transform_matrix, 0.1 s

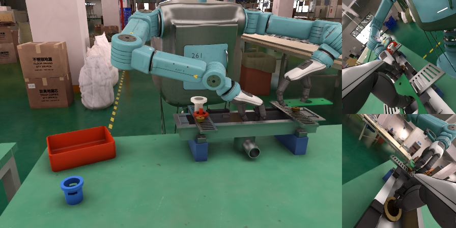R 486 19 81, 3 17 -98, 21 96 17, 1, tips 15 41 124, 20 57 125, 4 56 125. L 508 146 160, 0 -2 -100, 18 98 -2, 52, tips 15 -13 124, 21 -80 125, 4 -80 125. Base. Camera 1185 -457 438, -90 26 -36, 28 96 -1
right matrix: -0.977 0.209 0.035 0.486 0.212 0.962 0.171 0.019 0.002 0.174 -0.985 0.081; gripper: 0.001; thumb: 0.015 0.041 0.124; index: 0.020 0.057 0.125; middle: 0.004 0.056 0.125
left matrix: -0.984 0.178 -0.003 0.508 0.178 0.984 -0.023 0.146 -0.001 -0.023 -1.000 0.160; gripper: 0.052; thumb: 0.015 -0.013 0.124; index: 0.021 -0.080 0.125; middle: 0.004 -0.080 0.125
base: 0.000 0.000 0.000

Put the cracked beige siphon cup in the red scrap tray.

right matrix: -0.977 0.210 0.035 0.487 0.213 0.962 0.170 0.019 0.002 0.174 -0.985 0.109; gripper: 0.000; thumb: 0.016 0.057 0.118; index: 0.020 0.047 0.121; middle: 0.004 0.050 0.123
left matrix: -0.984 0.178 -0.003 0.508 0.178 0.984 -0.022 0.146 -0.001 -0.022 -1.000 0.160; gripper: 0.037; thumb: 0.016 -0.034 0.121; index: 0.020 -0.068 0.124; middle: 0.004 -0.072 0.124
